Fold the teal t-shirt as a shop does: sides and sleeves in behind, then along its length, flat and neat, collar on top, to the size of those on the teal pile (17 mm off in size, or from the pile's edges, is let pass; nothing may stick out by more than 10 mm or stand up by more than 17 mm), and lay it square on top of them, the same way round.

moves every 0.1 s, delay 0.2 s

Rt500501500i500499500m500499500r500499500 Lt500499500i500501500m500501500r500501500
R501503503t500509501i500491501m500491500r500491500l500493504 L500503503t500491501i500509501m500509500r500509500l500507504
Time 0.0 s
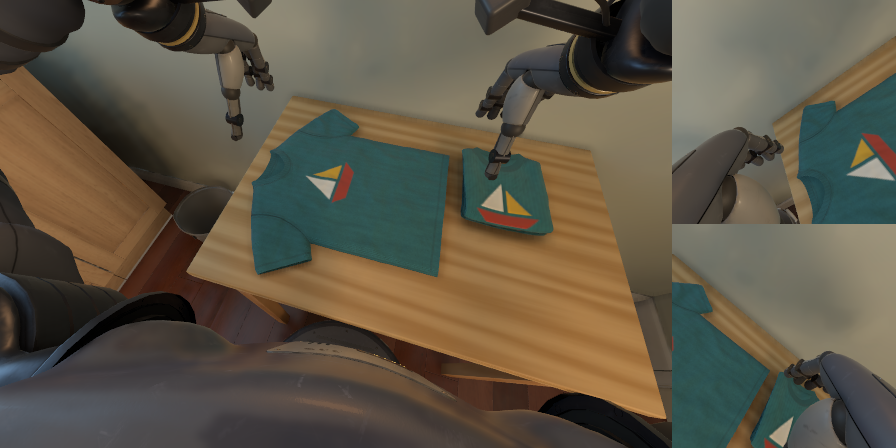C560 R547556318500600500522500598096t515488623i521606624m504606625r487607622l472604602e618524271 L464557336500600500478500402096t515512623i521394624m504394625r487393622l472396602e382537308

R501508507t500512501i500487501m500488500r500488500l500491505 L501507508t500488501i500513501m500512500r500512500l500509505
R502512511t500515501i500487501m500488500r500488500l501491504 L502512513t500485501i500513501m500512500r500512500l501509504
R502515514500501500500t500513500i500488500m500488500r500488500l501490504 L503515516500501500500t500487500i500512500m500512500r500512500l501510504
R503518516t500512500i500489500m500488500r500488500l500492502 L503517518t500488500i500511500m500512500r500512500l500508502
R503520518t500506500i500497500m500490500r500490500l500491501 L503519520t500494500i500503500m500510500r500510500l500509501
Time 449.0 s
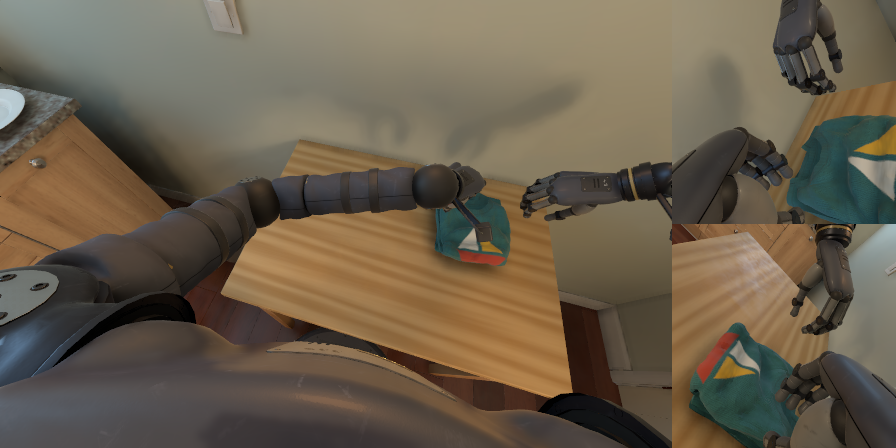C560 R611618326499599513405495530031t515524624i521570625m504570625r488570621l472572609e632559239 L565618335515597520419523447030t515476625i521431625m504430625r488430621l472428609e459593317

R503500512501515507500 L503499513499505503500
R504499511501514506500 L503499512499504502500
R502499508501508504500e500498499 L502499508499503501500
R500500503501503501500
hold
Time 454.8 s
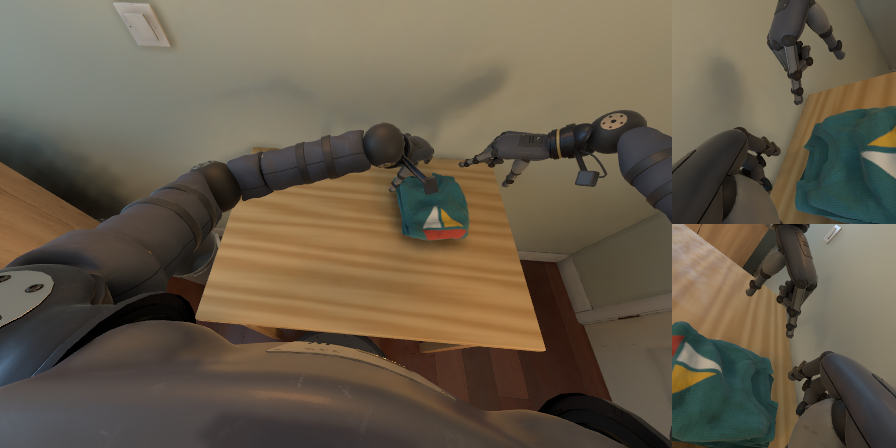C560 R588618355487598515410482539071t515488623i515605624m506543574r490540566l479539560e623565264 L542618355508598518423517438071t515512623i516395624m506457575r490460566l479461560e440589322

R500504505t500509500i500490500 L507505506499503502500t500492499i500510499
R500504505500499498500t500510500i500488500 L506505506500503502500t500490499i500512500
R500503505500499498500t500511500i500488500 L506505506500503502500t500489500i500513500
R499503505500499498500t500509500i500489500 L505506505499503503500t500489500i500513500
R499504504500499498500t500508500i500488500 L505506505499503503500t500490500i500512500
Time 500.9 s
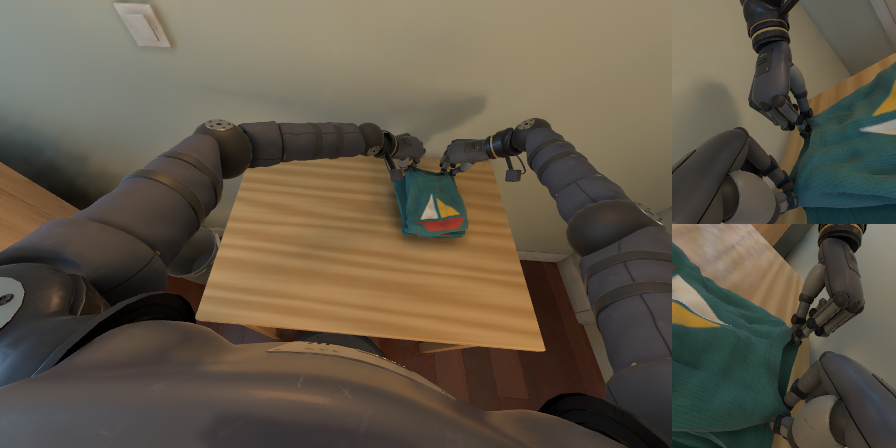C560 R578643376495599516404491526000t515540625i516554626m506545563r490543556l478541551e593576291 L549637377523596518411528464000t514460625i517448626m506455563r490457556l478459551e448573329

R497502500501500502500 L496504502499500504500
R498501500 L497505502498500504500
R499501500500500502500 L498505501499500504500
R499501500500500502500 L499505501499500503500
L500505501499500502500
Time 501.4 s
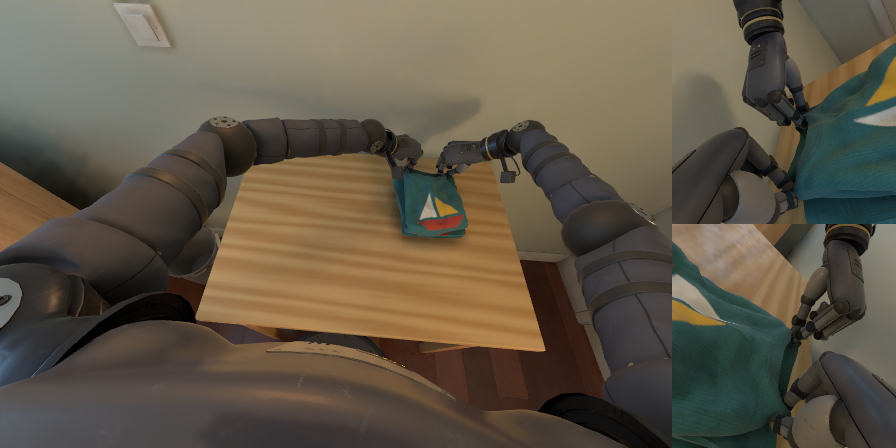C560 R576645376495599516404491526000t515540625i516554626m506545563r490543556l478541551e592577292 L547640378515598515409519464000t514460625i517448626m506455563r490457556l478459551e451572329

R500500499501500501500 L501504501
L502504500500500501500
R501500500500500502500 L503504500
R501500500 L503504500
R500500500500500501500 L502504500
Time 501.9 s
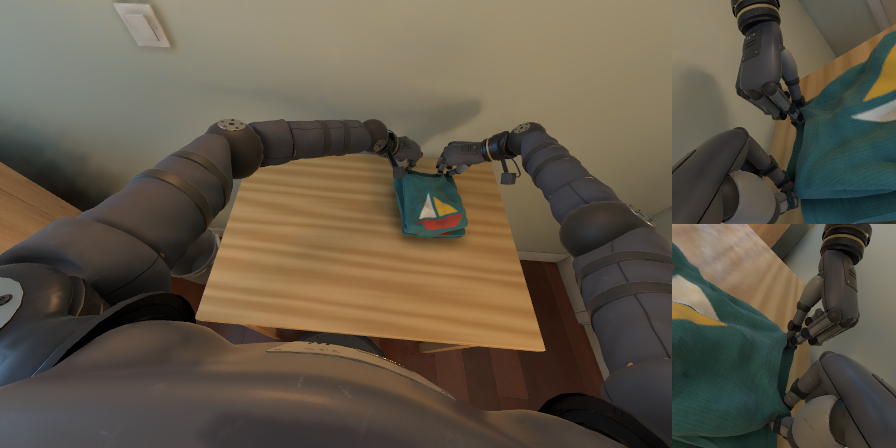C560 R576645376493598517404488526000t515540625i516554626m506545563r490543556l478541551e591577292 L547643379511599513408515463000t514460625i517448626m506455563r490457556l478459551e453573328

L502503500
R501500500 L503502500500500501500
L502501500
R500500500
hold
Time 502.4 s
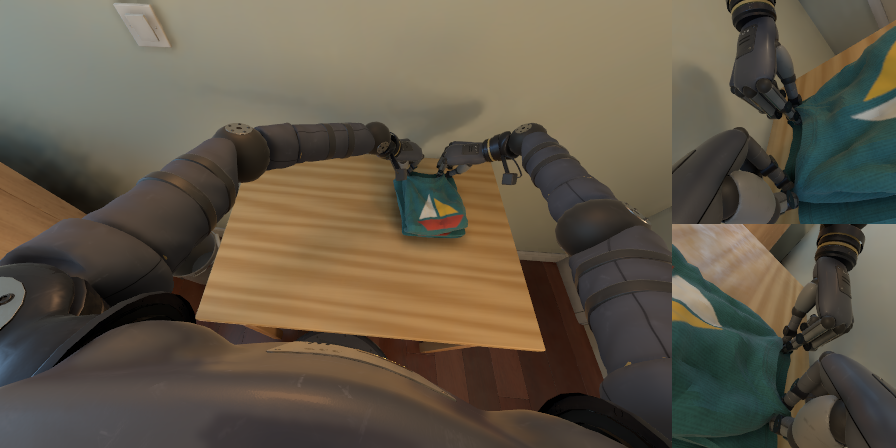C560 R576645376491598517404487526000t515540625i516554626m506545563r490543556l478541551e590577293 L549645379510599513408514463000t514460625i517448626m506455563r490457556l478459551e456574328

hold
hold
hold
R500500500500500501500
hold
hold
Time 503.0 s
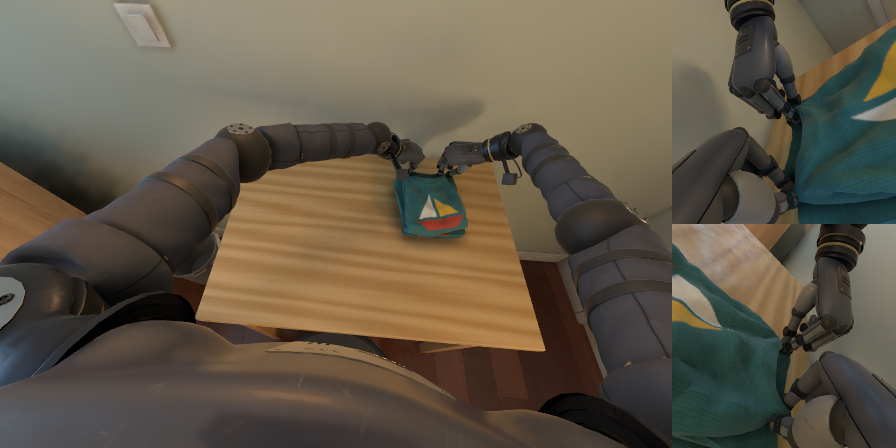C560 R576645376491598517404487526000t515540625i516554626m506545563r490543556l478541551e590577293 L549645379509599513408514463000t514460625i517448626m506455563r490457556l478459551e456574328

hold
hold
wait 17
R500498500500500497500 L500500500500500498500
R500497499499500494500 L500499499501500495500
R500496499498500493500 L499499499503500494500
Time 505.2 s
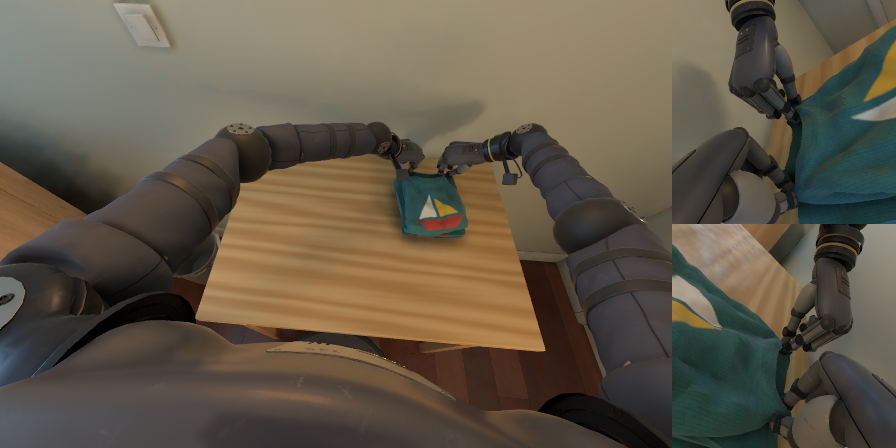C560 R576645376491598517404486526000t515540625i516554626m506545563r490543556l478541551e589577293 L549645379510599513408514463000t514460625i517448626m506455563r490457556l478459551e456574328

R500495500498500492500 L499498499503500493500
R500494500498500491500 L499499499503500492500
R500495499497500489500e507488501 L500499499503500491500
R501495499497500488500 L500499499504500490500
R500495500496500488500 L500498499504500489500
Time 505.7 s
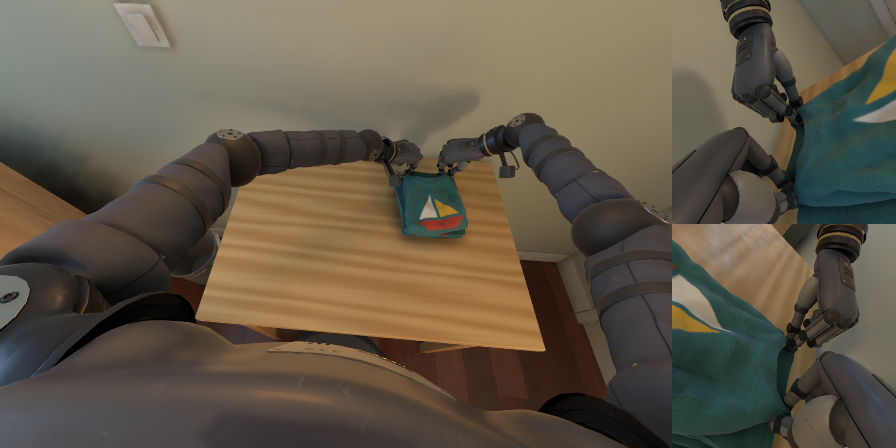C560 R577643376505599513404502526000t515540625i516554626m506545563r490543556l478541551e594575291 L549644378522596518411527464000t514460625i517448626m506455563r490457556l478459551e451577327

R499496500496500487500 L499499499504500489500
R499497500496500487500 L499499499505500489500i509542473
R500498499497500487500 L499500499505500489500
R500498499497500486500 L499500499504500488500
R500499500496500486500 L500499499504500488500
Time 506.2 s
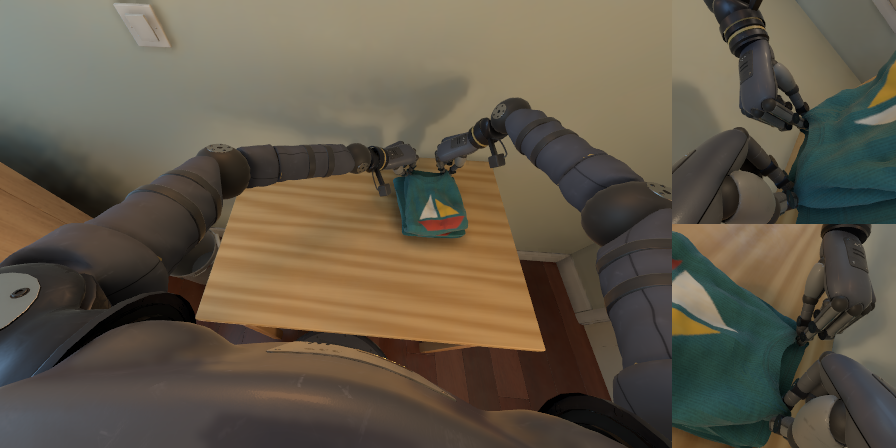C560 R578641376526596507406524525000t515540625i516554626m506545563r490543556l478541551e594569294 L550643378539589525417545467000t514460625i517448626m506455563r490457556l478459551e445582325

R499499500496500487500 L500501499504500489500
R499500499497500488500 L499502499504500490500
R499499500497500489500 L500500499504500491500
R500500499497500490500 L500500499504500492500
R500500499497500491500 L500501499503500493500
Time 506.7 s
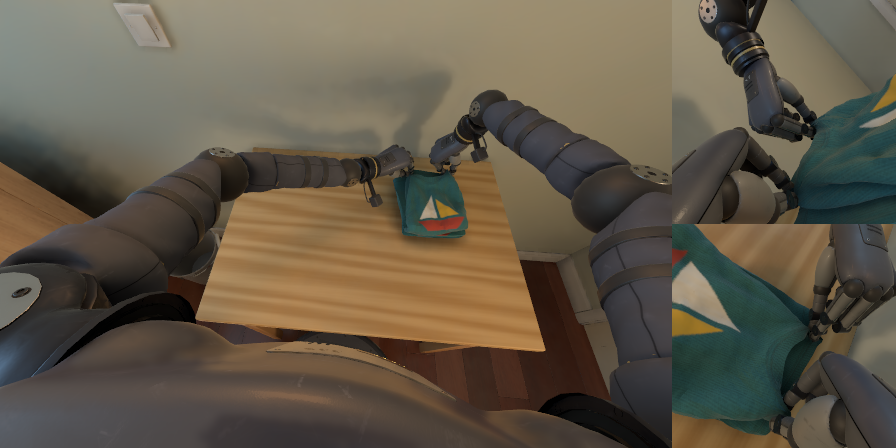C560 R579640375551586501416549523000t515540625i516554626m506545563r490543556l478541551e589565298 L550643378557576531429565472000t514460625i517448626m506455563r490457556l478459551e444584324

R500501500498500492500 L500501499502500493500
R500500500499500494500 L500500499502500495500
R499500500499500497500 L499500499501500497500
R500499500
hold
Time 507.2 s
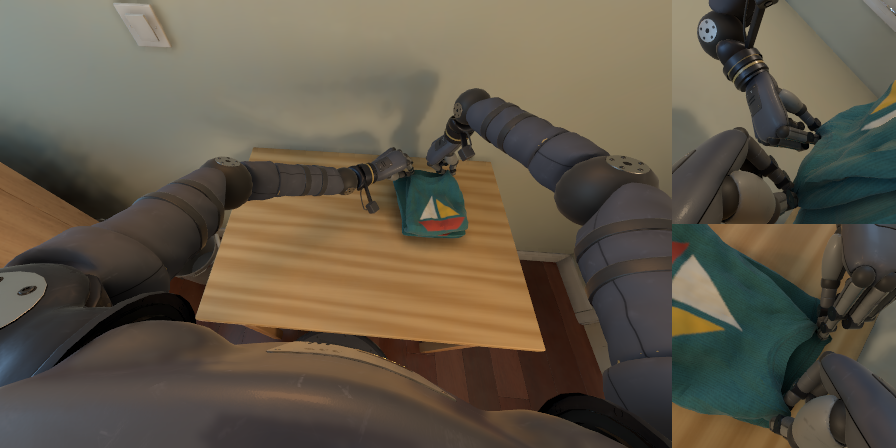C560 R579640375562578498424561521000t515540625i516554626m506545563r490543556l478541551e583564301 L551643378565567535437574475000t514460625i517447626m506455563r490457556l478459551e445587322

hold
R502500499500500499500 L501500500
R503501498 L503499500
R504501498500500499500 L504499499
R504501498 L503499499
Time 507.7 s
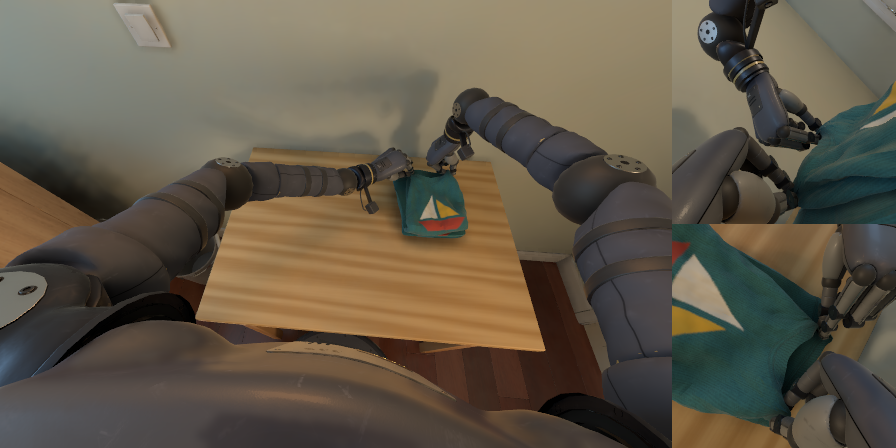C560 R580640375563578497424562521000t515540625i516554626m506545563r490543556l478541551e583564301 L551643378566567535438574475000t514460625i517447626m506455563r490457556l478459551e445588322

R503501498499500499500 L503499499
R503502499499500498500 L503499499
R501502499
R500503499 L500500500
R500504500 L499500500
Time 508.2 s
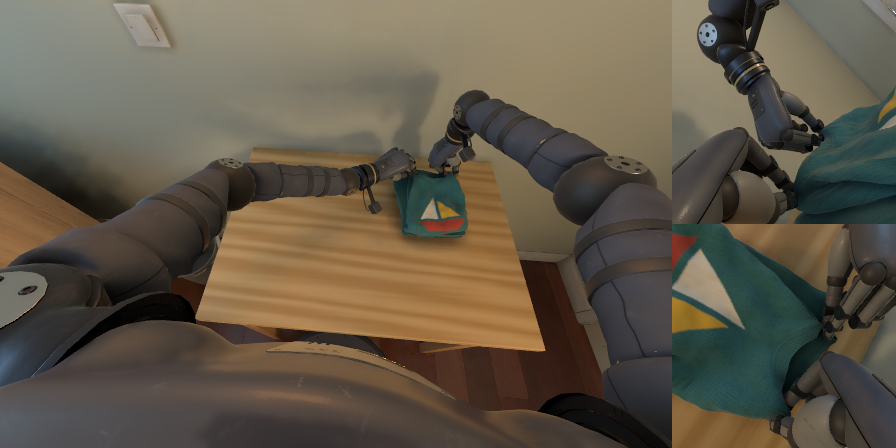C560 R581640374564577497425564520000t515540625i516554626m506545563r490543556l478541551e583564301 L552642377566567535438574475000t514460625i517447626m506455563r490457556l478459551e447588322

R499505501500500501500 L498501500
R498505501 L498501501
R498505500501499501500 L498501501
R498505500501499501500 L498501501
R499504500501500502500 L497501500
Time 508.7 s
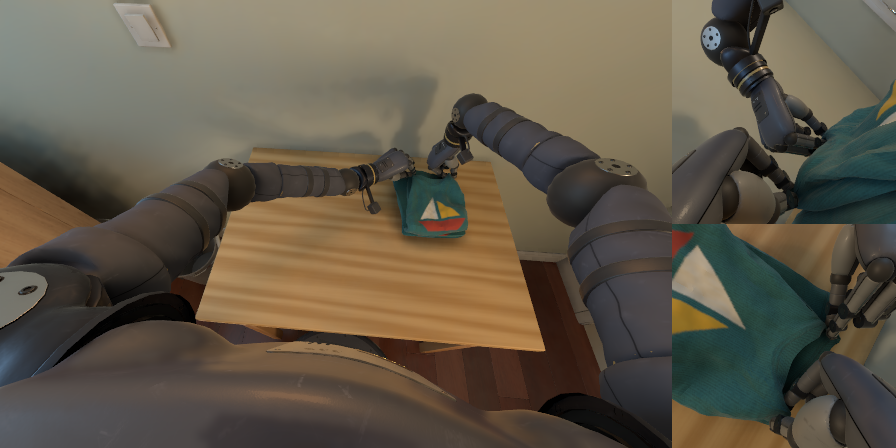C560 R581643374564577497425563520000t515540625i516554626m506545563r490543556l478541551e582566301 L552643378566567535438574475000t514460625i517447626m506455563r490457556l478459551e446588322

R498503501 L498500500
R498502501500500501500 L498500500
R497502501500500501500 L498500501
hold
L499500500
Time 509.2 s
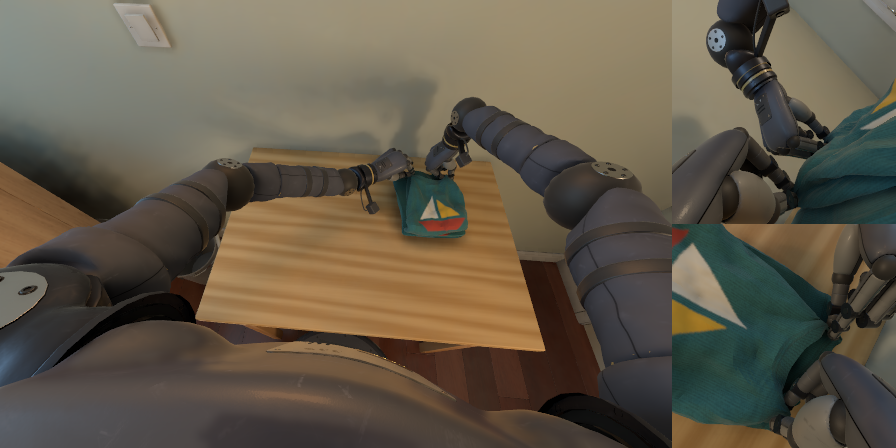C560 R580645375562579498423561521000t515540625i516554626m506545563r490543556l478541551e582567301 L551643378566567535438574475000t514460625i517447626m506455563r490457556l478459551e446588322

hold
hold
hold
hold
hold
hold
hold
hold
hold
hold
hold
hold
Ri510457473
hold
Ri510457472
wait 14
R500498499501500503500t506537479i509460476
R500496498501500504500t503518491i504480490m500499504r500500503l501499503
R502496499501500505500t501490499i500508498m500499506r500498507l501498507e510495497
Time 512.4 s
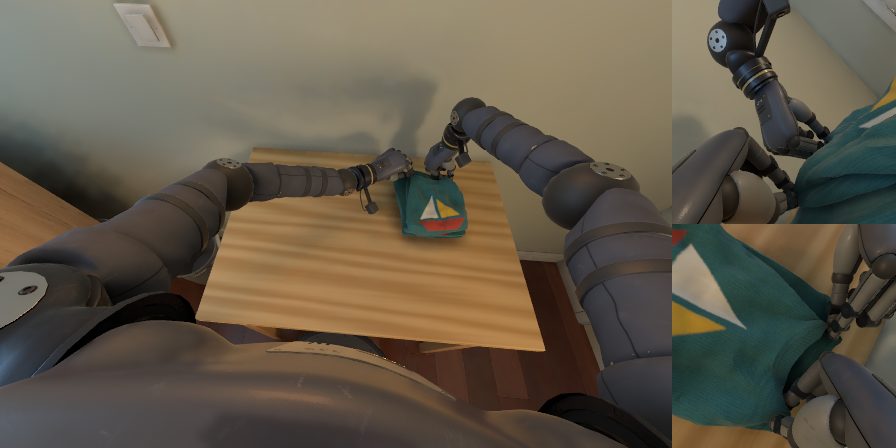C560 R579645375562579498423561521000t515541624i516554626m506545563r490543556l478541551e581567301 L550643378566567535438574475000t514460625i517447626m506455563r490457556l478459551e446588322

R501496499501500505500t501479500i499520499m500498508r500498506l500499505
R501496499502500505500t501477501i499523500m500500503l500499502
R500497499502500505500t500485500i499515500m500500502r500500502l500500502
R500498499501500505500t499496500i499504500m500500504r500500502
R501498499501500505500r500500502
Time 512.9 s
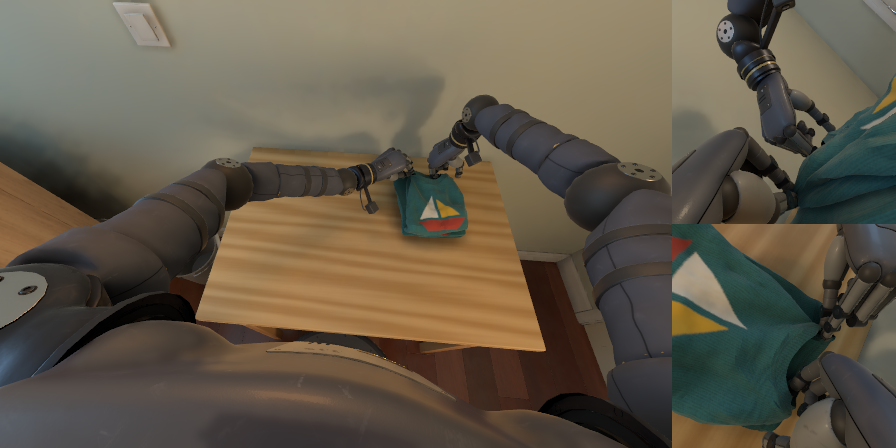C560 R580643374554584500418552522023t516520624i515574625m506544570r490541562l478539557e587565299 L550643378566567535438574475000t514460625i517447626m506455563r490457556l478459551e445588322

R501498500501500505500r500500502l500500501
R501498500501500505500t500501500i500499500
R501498499501500504500r500499501
R501497499501500504500
R500498499501500505500
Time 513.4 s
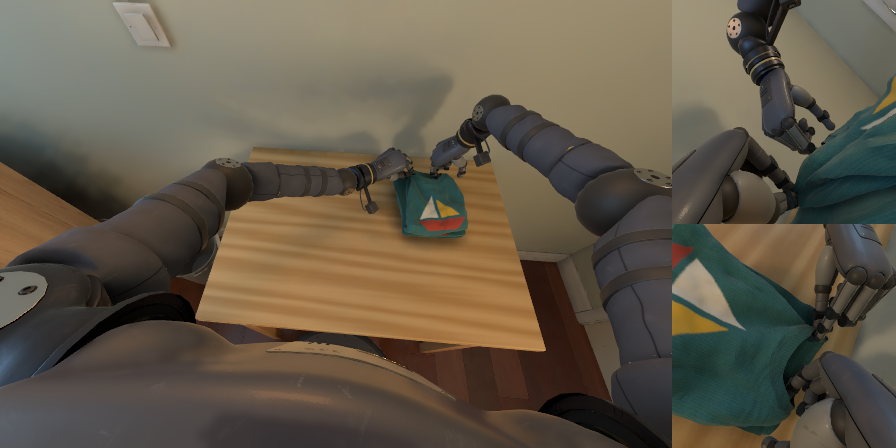C560 R580642374546589502413544523025t515519624i515575625m507543574r490541565l478539559e590566297 L550643378566567535438574475000t514460625i517447626m506455563r490457556l478459551e445588322

R500498499502500505500
R499499499502500505500
R498499500501500505500
R499496501501500505500
R500492501501500505500
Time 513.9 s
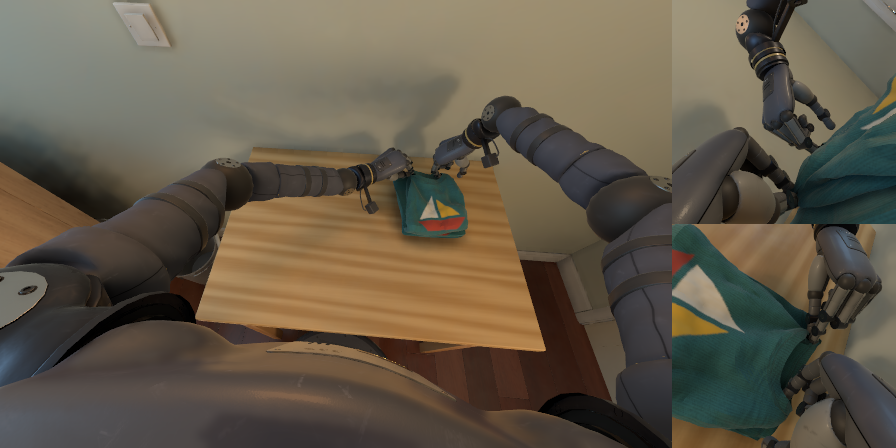C560 R579641374538593505410536524025t515519624i515575625m507543574r490540566l478539559e594567294 L550643378566567535438574475000t514460625i517447626m506455563r490457556l478459551e445588322

R500490500502500506500
R500489500502500507500
R501488500502500508500
R502488500502500508500
R503488498502500508500
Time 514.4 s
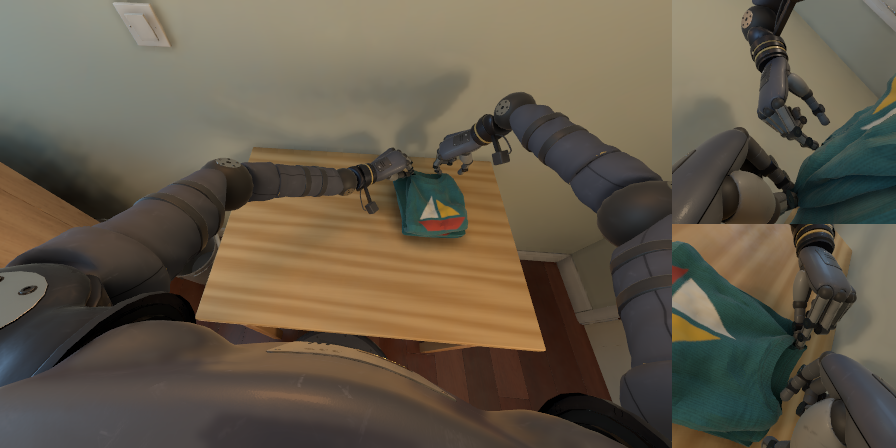C560 R578637374529596507407526525025t515519624i515575625m507543574r490540566l478539559e597567293 L550643378566567535438574475000t514460625i517447626m506455563r490457556l478459551e445588322

R506488497502500507500
R509488495502500507500
R512489493502500507500
R515490491502500507500
R516491490501500507500
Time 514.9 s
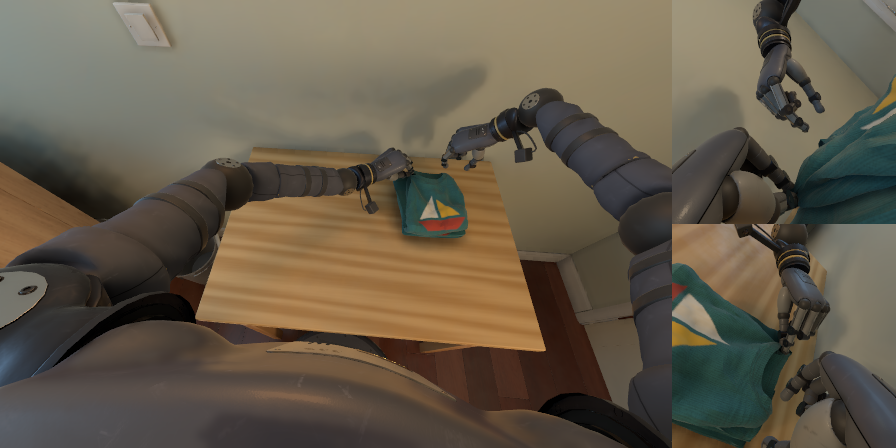C560 R581630373514598511404510526025t515519624i515575625m507543574r490540566l478539559e602567288 L550643378566567535438574475000t514460625i517447626m506455563r490457556l478459551e445588322

R518493489501500507500e513498487
R518494489502500506500
R518495488502500506500
R517496488501500505500
R515497490501500504500
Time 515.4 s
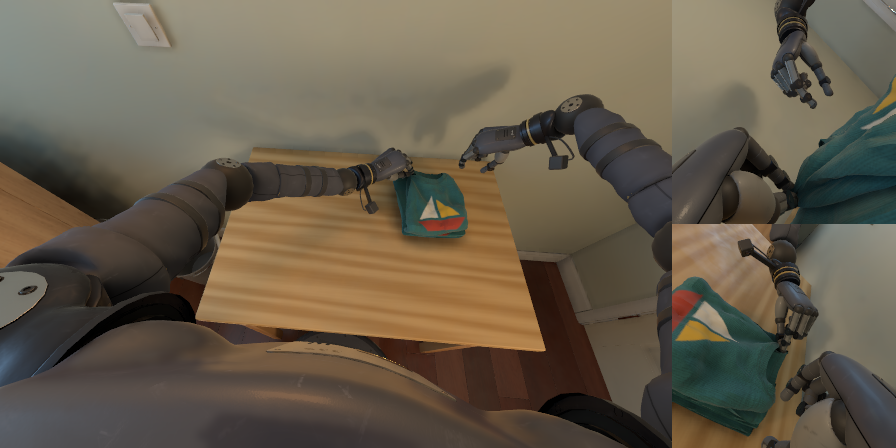C560 R590626368502599515403498526025t515519624i515575625m507543574r490540566l478539559e610567281 L550643378566567535438574475000t514460625i517448626m506455563r490457556l478459551e445588322

R512498492501500504500
R507499496
hold
hold
hold
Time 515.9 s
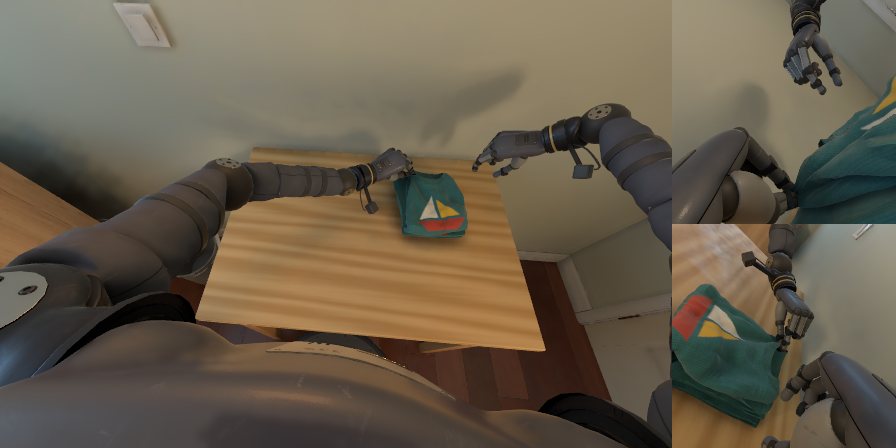C560 R596625364495599516404491526025t515519624i515575625m507543574r490540566l478539559e614568276 L550643378566567535438574475000t514460625i517448626m506455563r490457556l478459551e445588322

hold
Re501500500 L500499500e497503501
R500499499e502503499 Le495506501
Re503506499 Le493508502
Re503507499 Le491509503
Re503509499 Le490512504
R500499500e503511499 L500499500e489514503
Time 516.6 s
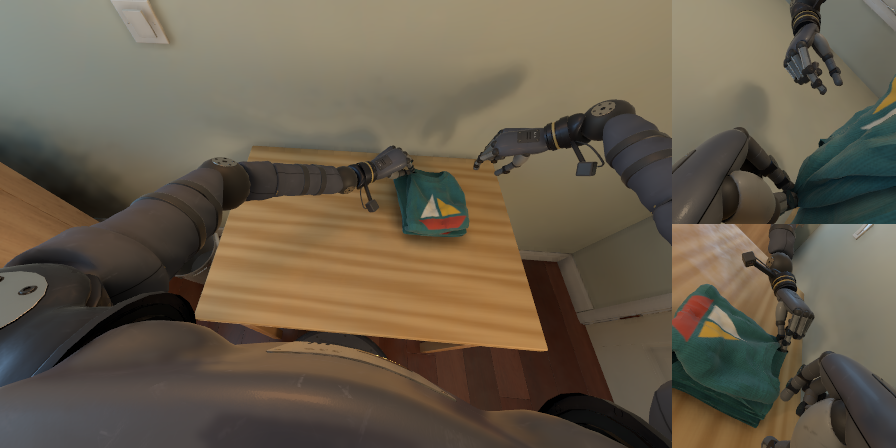C560 R596623363495599516404491526025t515519624i515575625m507543574r490540566l478539559e614567276 L550640378566567535438574475000t514460625i517448626m506455563r490457556l478459551e444587323

Re503511499 Le489515503
Re503511499 Le490516502
Re502511500 Le491516502
Re502511500 Le492516501
R500501500e502510500 L500500500e493516501
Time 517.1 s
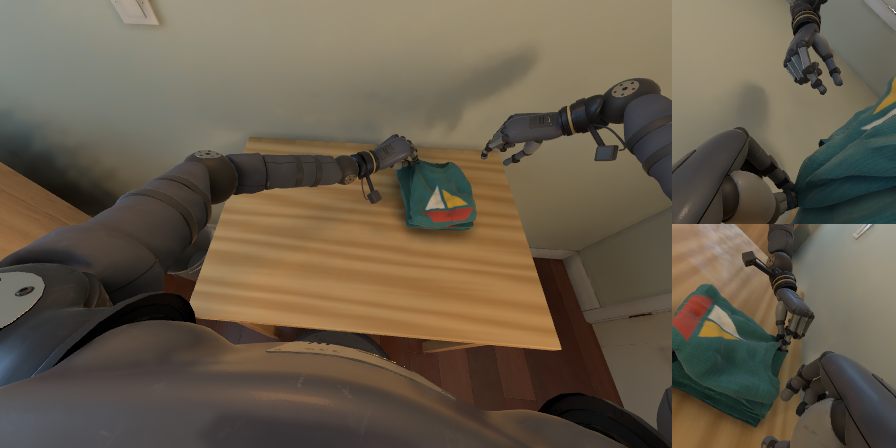C560 R596613364495599516404491526025t515519624i515575625m507543574r490540566l478539559e616563275 L550631378566567535438574475000t514460625i517448626m506455563r490457556l478459551e438586324

Re501509500 Le494514500
Re501507500 L500500500e496512500
Le497508499
hold
hold
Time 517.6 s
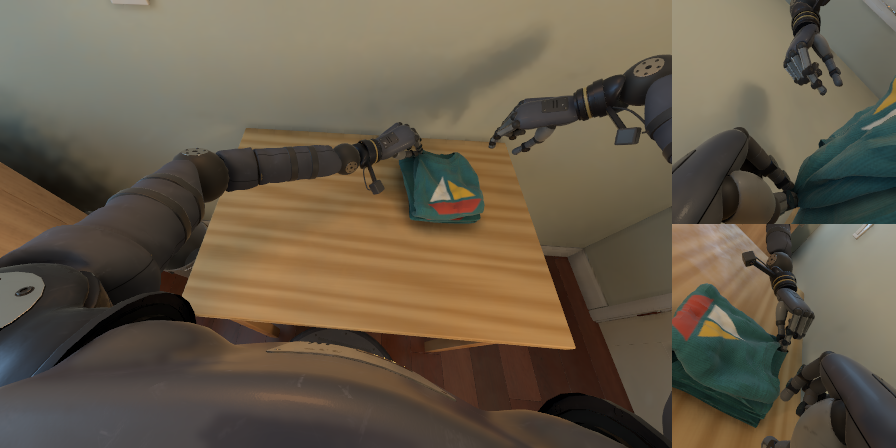C560 R596604364495599516404491526025t515519624i515575625m507543574r490540566l478539559e617558275 L550621378566567535438574475000t514460625i517448626m506455563r490457556l478459551e435584324

hold
hold
hold
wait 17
L501499500500499503500
L502497499500500505500e501524487
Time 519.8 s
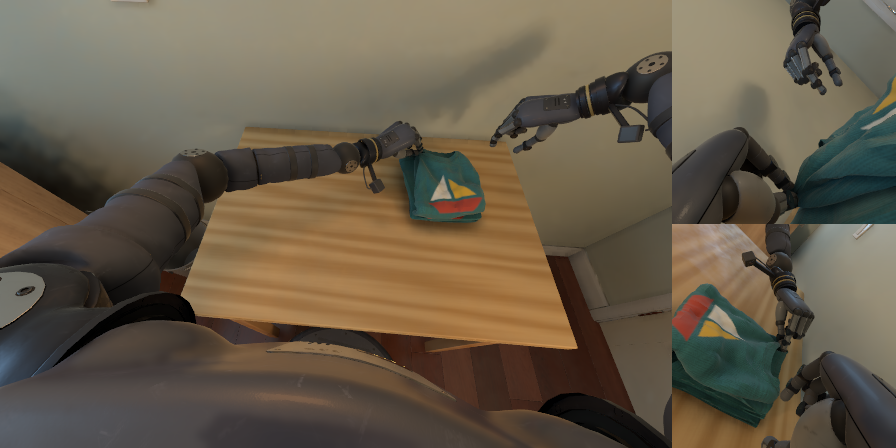C560 R596603364495599516404491526025t515519624i515575625m507543574r490540566l478539559e617558275 L550621378566567535438574475000t514460625i517448626m506455563r490457556l478459551e435584324

L506494495499501506500e508538477
L501496500499499508500e516545468
L497498500499499509500e516533474
L495499503498497510500
L499495502498498510500
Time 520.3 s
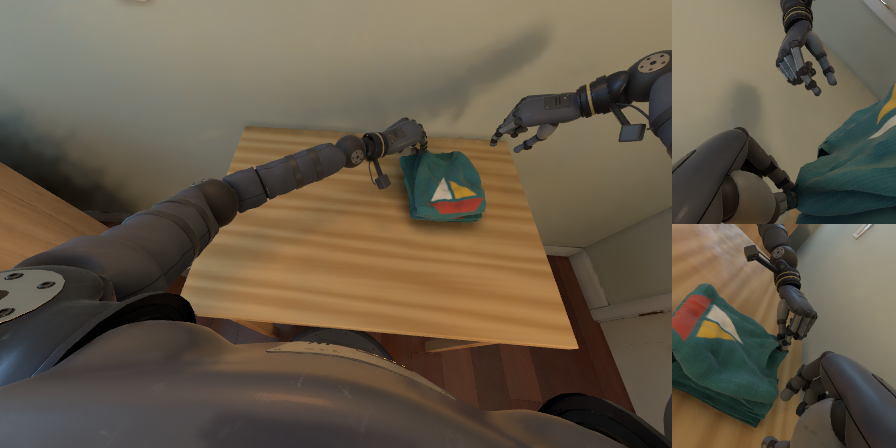C560 R596603364495599516404491526025t515519624i515575625m507543574r490540566l478539559e617558275 L552619377559573534431568474000t514460625i517448626m506455563r490457556l478459551e438598315

L501495501498498511500
L501495500498498512500
L501495500498498513500
L501495499498499514500
L501496499498499514500
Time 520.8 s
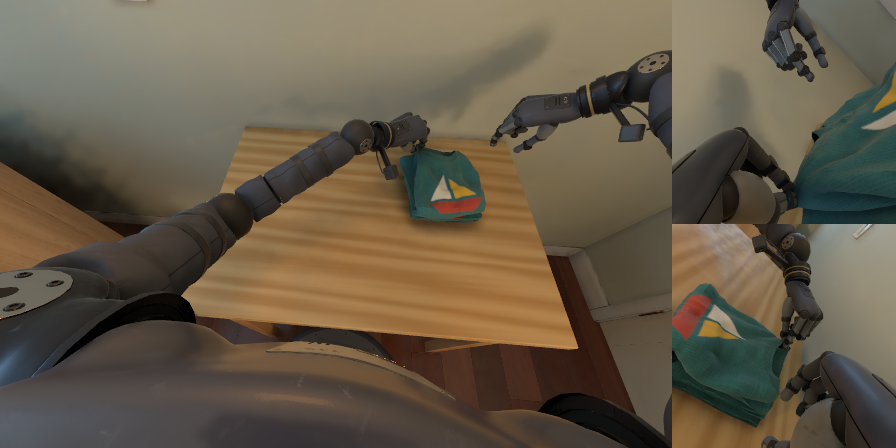C560 R596603364495599516404491526025t515519624i515575625m507543574r490540566l478539559e617558275 L550618378542585533420552469000t514460625i517448626m506455563r490457556l478459551e444600313

L501497500497498514500
L501497500497498515500
L501497500498499516500
L501498499498499516500
L501498499498499515500
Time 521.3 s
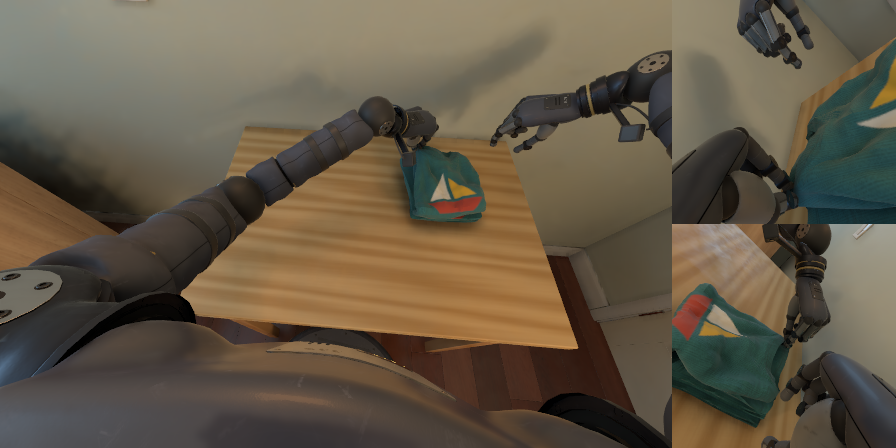C560 R596603364495599516404491526025t515519624i515575625m507543574r490540566l478539559e617558275 L550616377518594530411528465000t514460625i517448626m506455563r490457556l478459551e451593318

L501499500498500515500
L501499500498501516500
L501499499498501516500e521476507
L501499499498501515500e519473507
L500499500498501514500e519472506
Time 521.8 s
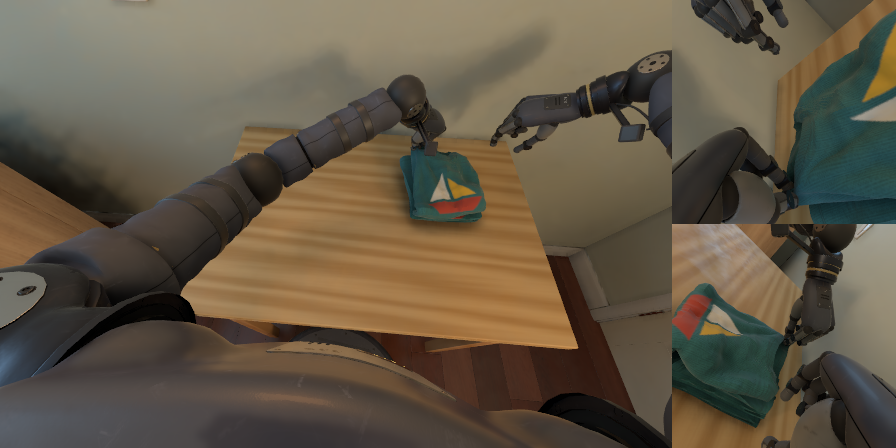C560 R596603364495599516404491526025t515519624i515575625m507543574r490540566l478539559e617558275 L549616377490596526407500464000t514460625i517448626m506455563r490457556l478459551e461583322

L500499500498501514500e521473503
L500500500498500514500e521473500
L500500499499500513500
L500500500499501512500e521479495
L500501499499501511500
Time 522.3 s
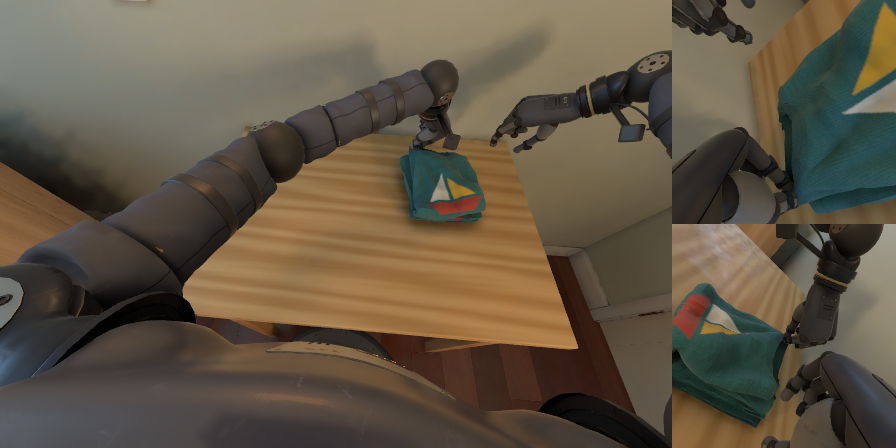C560 R596603364495599516404491526025t515519624i515575625m507543574r490540566l478539559e617558275 L548616377464591523410473466000t514460625i517448626m506455563r490457556l478459551e472569325

L499500500499501510500e523482493
L500501499498501509500
L500499501499500508500
L500500499499500506500
L499500500500500504500
